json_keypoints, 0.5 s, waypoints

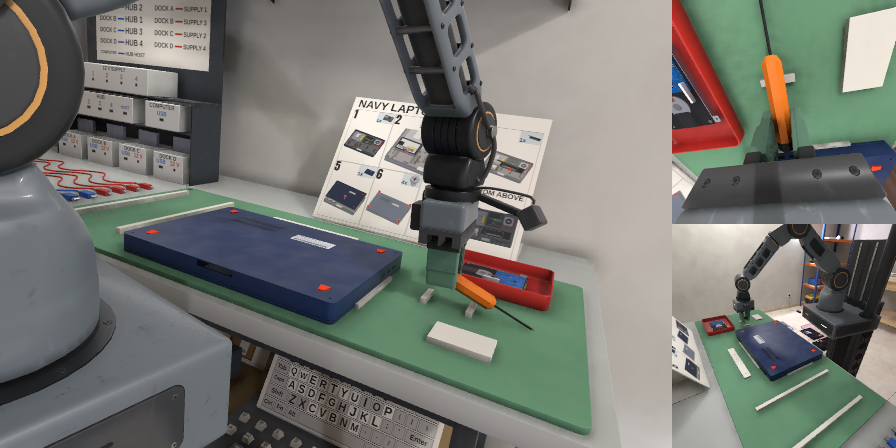R 535 -106 49, 2 -8 -100, -98 -19 0, 18. Base. Camera -9 -317 257, 78 57 -27, 61 -78 12
{"arm": {"points": [532.8, -96.7, 169.0, 554.0, -102.9, 49.5, 516.2, -110.1, 49.4]}, "base": [0.0, 0.0, 0.000]}

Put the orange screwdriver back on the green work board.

{"arm": {"points": [532.6, -100.4, 149.6, 551.7, -96.5, 29.7, 514.8, -103.6, 29.5]}}
